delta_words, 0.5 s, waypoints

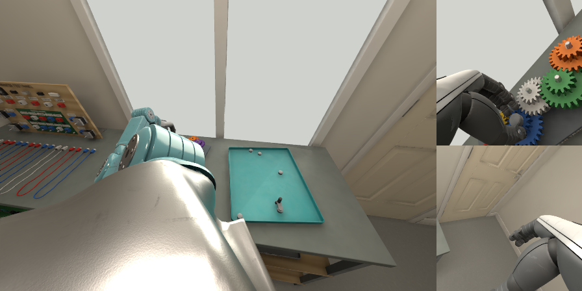R 409 72 -62, 0 100 0, 95 0 32, 96, tips 15 -12 123, 21 106 124, 4 106 125. L -271 511 639, 0 100 0, -29 0 -96, 26, tips 14 -26 125, 25 -66 125, 7 -67 126. Base. Head 71 42. Camera 578, 0 66 75, 100 0 0

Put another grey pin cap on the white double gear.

L right 3 up 16 tipaway 0 open 1t500501500i499499500m500499500 B500500500
